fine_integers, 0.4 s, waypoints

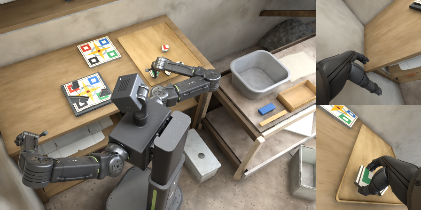R 264 -519 51, 0 0 -100, 63 -77 0, 49, tips 13 6 104, 20 67 106, 5 68 105, -8 34 50, -17 33 45. L 519 269 110, 0 -1 -100, -98 18 0, 79, tips 13 7 104, 20 -85 106, 5 -85 105, -8 -34 55, -18 -33 50. Base. Camera -333 649 1492, 25 -54 -80, -87 -50 6
26365,-51941,5147,-29560,-10553,-33,4888,1267,636,10432,1976,6729,10558,502,6838,10527,-790,3361,4969,-1749,3259,4474,51860,26874,11028,20113,-24063,82,7908,1302,688,10437,1971,-8470,10562,549,-8491,10538,-822,-3392,5549,-1756,-3331,5001,0,0,0

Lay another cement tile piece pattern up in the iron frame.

29934,-49369,6833,-26623,-16637,-13,3395,1297,2193,10271,1875,5929,10424,539,5935,10320,-790,3461,4769,-1749,3358,4374,51902,26977,11018,20107,-24064,85,7894,1287,738,10428,1959,-8379,10562,546,-8471,10545,-825,-3401,5492,-1824,-3339,4929,-1,-36,-1
